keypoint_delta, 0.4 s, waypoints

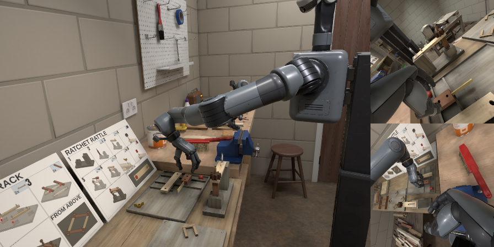R 223 328 1123, 12 29 -95, -67 73 14, 23, tips 17 27 123, 25 67 125, 6 67 124, -14 67 121. L -19 497 1008, 0 100 -1, -93 0 36, 41, tips 17 -18 123, 26 -76 124, 6 -75 124, -13 -40 66. Base. Camera 538, -1 28 96, 100 5 0

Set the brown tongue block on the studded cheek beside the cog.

R500500500503497500497503501t500501500i500500500m500500500r500501500 L498545501503501498495501502t500501500i500500500m500501500r500500500 B500500500
